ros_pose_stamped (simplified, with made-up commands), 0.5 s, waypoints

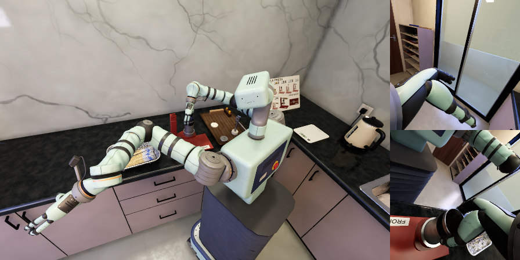R 482 -29 220, 0 0 -100, -48 88 0, 53, tips 12 7 105, 17 73 105, 3 72 105. L 244 709 396, 67 47 -57, 58 -82 0, 81, tips 13 10 103, 18 -89 104, 3 -90 105. Base. Camera -205 583 918, 55 -53 -64, -67 -74 5
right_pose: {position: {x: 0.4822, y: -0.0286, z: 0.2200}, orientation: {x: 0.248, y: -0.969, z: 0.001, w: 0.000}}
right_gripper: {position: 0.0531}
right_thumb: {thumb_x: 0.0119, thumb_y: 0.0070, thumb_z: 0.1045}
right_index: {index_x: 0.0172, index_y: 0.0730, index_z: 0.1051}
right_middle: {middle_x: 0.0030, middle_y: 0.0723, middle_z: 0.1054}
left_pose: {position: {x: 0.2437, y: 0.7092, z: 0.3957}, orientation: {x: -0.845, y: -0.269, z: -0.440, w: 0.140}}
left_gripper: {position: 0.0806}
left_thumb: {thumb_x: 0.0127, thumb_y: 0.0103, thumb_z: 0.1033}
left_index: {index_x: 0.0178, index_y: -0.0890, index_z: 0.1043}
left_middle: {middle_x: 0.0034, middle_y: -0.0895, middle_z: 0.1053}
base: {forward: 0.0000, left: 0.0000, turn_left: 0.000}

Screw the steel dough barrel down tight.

right_pose: {position: {x: 0.4812, y: -0.0290, z: 0.2198}, orientation: {x: 0.473, y: -0.881, z: 0.001, w: 0.002}}
right_gripper: {position: 0.0647}
right_thumb: {thumb_x: 0.0122, thumb_y: 0.0006, thumb_z: 0.1045}
right_index: {index_x: 0.0172, index_y: 0.0781, index_z: 0.1051}
right_middle: {middle_x: 0.0030, middle_y: 0.0783, middle_z: 0.1054}
left_pose: {position: {x: 0.2428, y: 0.7086, z: 0.3963}, orientation: {x: -0.845, y: -0.269, z: -0.440, w: 0.140}}
